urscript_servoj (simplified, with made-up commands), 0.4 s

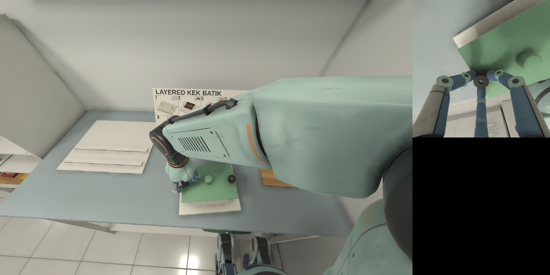R joints -50 8 114 -11 52 -166, 256 310 910, -1 0 -100, -74 -67 0, 26, tips 0 -21 148, 17 10 147, -19 11 147. Torso joints 154. Base. Camera 59 216 1400, 64 5 -76, 8 -100 0
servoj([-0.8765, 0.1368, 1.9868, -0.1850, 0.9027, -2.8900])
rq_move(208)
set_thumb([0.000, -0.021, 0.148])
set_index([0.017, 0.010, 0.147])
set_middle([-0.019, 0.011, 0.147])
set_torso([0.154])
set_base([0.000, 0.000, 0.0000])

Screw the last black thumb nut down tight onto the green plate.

servoj([-0.8776, 0.1368, 1.9905, -0.1876, 0.8981, -2.2350])
rq_move(239)
set_thumb([0.000, -0.011, 0.143])
set_index([0.007, 0.005, 0.142])
set_middle([-0.010, 0.005, 0.142])
set_base([0.000, 0.000, -0.0001])
